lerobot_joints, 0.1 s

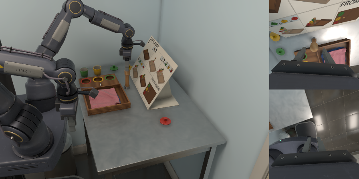R joints 25 -23 29 130 -9 71 10, 235 -228 272, 0 0 -100, -8 -100 0, 22. L joints 19 36 3 77 -23 63 162, 527 387 155, 0 0 -100, -20 -98 0, 60. Torso joints 574. Base. Camera 323 -946 900, 15 81 -56, 98 -17 2
{"right_j1.pos": 25.1, "right_j2.pos": -23.1, "right_j3.pos": 28.9, "right_j4.pos": 130.4, "right_j5.pos": -9.4, "right_j6.pos": 70.9, "right_j7.pos": 9.6, "right_grip.pos": 20, "left_j1.pos": 18.8, "left_j2.pos": 36.2, "left_j3.pos": 2.8, "left_j4.pos": 76.7, "left_j5.pos": -23.3, "left_j6.pos": 63.1, "left_j7.pos": 161.7, "left_grip.pos": 55, "t1.pos": 574.4, "forward.pos": 0.0, "left.pos": 0.0, "turn_left.pos": 0.0}

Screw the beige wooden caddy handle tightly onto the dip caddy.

{"right_j1.pos": 25.1, "right_j2.pos": -23.0, "right_j3.pos": 28.9, "right_j4.pos": 130.3, "right_j5.pos": -9.4, "right_j6.pos": 70.9, "right_j7.pos": 9.7, "right_grip.pos": 20, "left_j1.pos": 19.4, "left_j2.pos": 38.3, "left_j3.pos": 2.1, "left_j4.pos": 77.8, "left_j5.pos": -23.6, "left_j6.pos": 59.7, "left_j7.pos": 161.9, "left_grip.pos": 55, "t1.pos": 574.4, "forward.pos": 0.0, "left.pos": 0.0, "turn_left.pos": 0.0}
